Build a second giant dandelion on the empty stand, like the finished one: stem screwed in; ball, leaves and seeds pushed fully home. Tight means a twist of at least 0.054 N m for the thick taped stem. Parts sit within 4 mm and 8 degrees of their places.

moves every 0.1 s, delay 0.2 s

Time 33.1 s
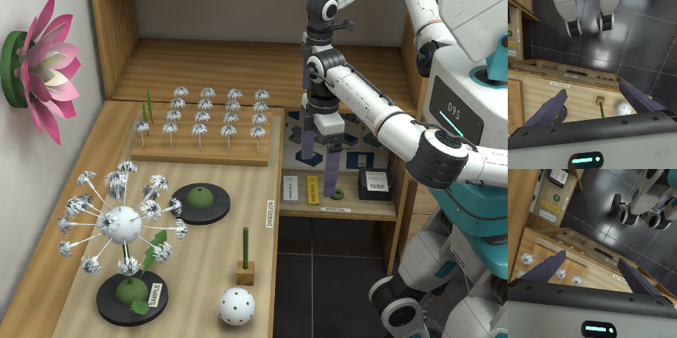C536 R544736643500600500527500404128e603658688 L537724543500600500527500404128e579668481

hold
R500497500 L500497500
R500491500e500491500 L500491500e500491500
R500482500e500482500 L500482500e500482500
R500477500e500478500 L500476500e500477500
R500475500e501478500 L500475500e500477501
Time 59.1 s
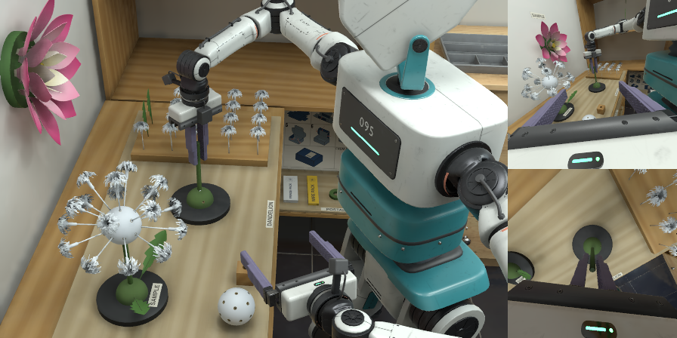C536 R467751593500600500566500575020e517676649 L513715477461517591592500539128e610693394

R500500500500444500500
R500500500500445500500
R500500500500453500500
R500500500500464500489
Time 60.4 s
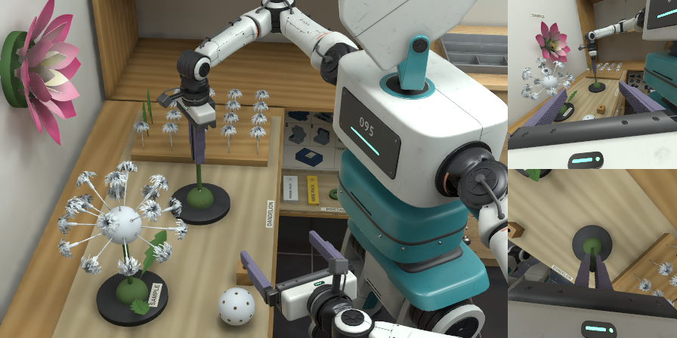C536 R467751593499600500453500588011e517676649 L513715477461517591592500539128e610693394

R500500500500556500500
R500500500500556500500
R500500500500556500500
R500500500500557500500
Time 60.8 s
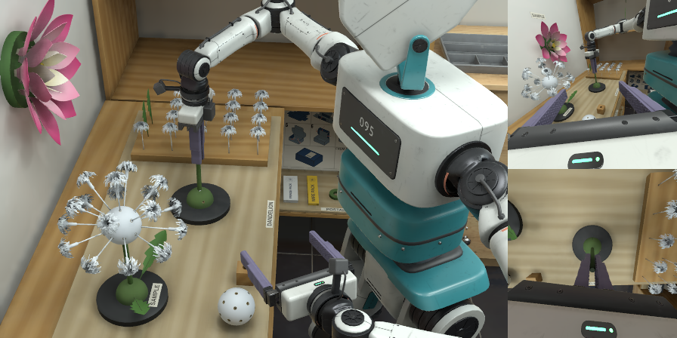C536 R467751593500600500535500594011e517676649 L513715477461517591592500539128e610693394

R500500500500557500500
R500500500500556500500
R500500500500556500500
R500500500500557500500
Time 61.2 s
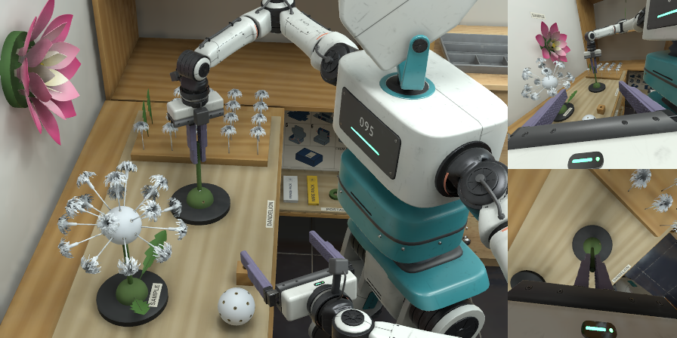C536 R467751593500600500593500535011e517676649 L513715477461517591592500539128e610693394

R500500500500557500500
R500500500500556500500
R500500500500556500500
R500500500500556500500
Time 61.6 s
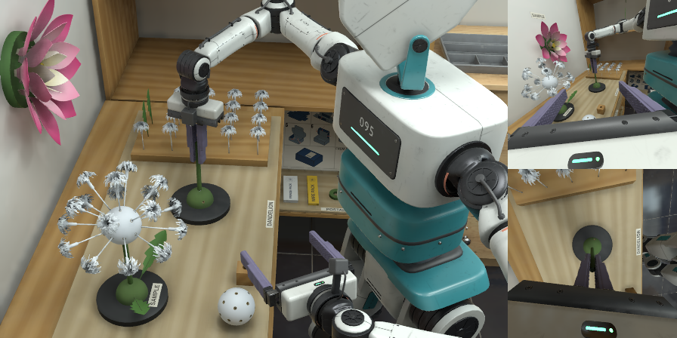C536 R467751593500600500588500453011e517676649 L513715477461517591592500539128e610693394

R500500500500557500500
R500500500500557500500
R500500500500556500500
R500500500500556500500
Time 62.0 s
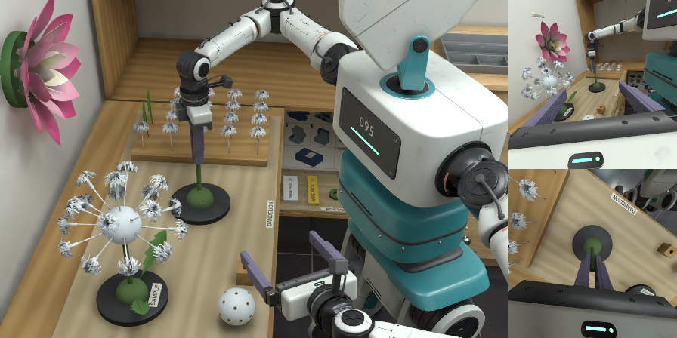C536 R467751593500600500522500402011e517676649 L513715477461517591592500539128e610693394

R500500500500556500500
R500500500500557500500
R500500500500557500500
R500500500500556500500
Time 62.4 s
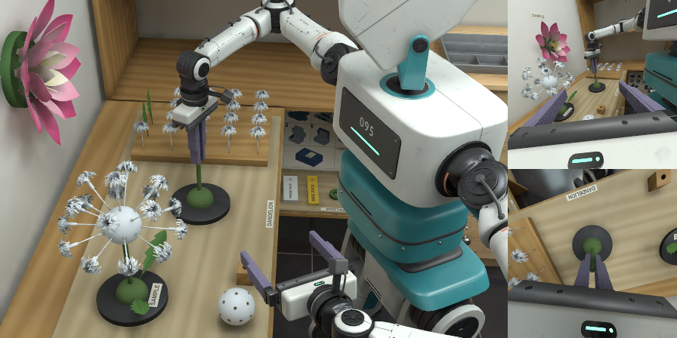C536 R467751593500600500441500419011e517676649 L513715477461517591592500539128e610693394

R500500500500556500500
R500500500500555500500
R500500500500547500500
R500500500500536500500
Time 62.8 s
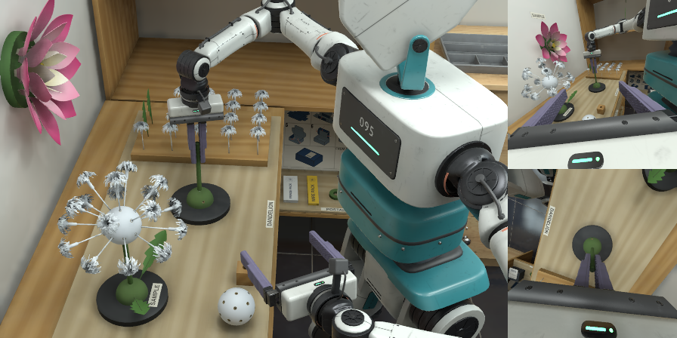C536 R467751593500600500400500491011e517676649 L513715477461517591592500539128e610693394

R500500500500520500500
R500500500500507500500
hold
hold
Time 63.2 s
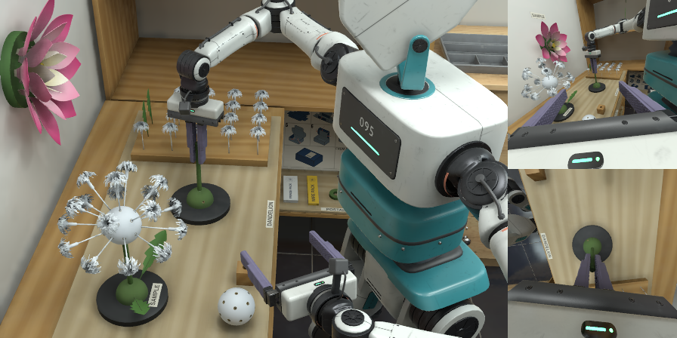C536 R467751593500600500406500535011e517676649 L513715477461517591592500539128e610693394

R500500500500499500509
hold
hold
hold
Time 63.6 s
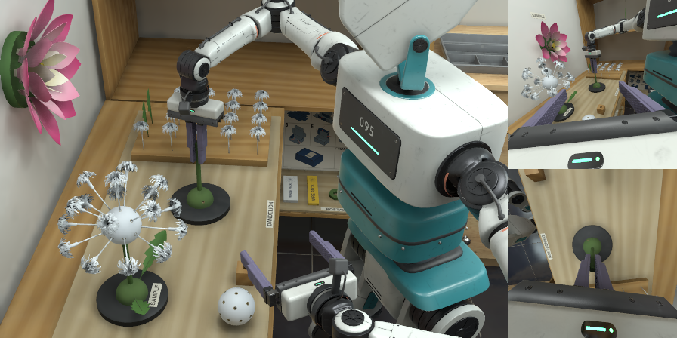C536 R467751593500600500406500535011e517676649 L513715477461517591592500539128e610693394

R500500500500498500500
R500500500500487500500
R500500500500474500500
R500500500500462500500
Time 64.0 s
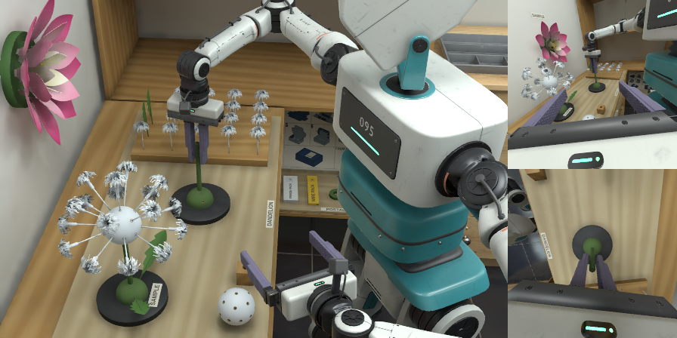C536 R467751593500600500405500531020e517676649 L513715477461517591592500539128e610693394

R500500500500453500500
R500500500500449500500
R500500500500449500500
R500500500500449500500
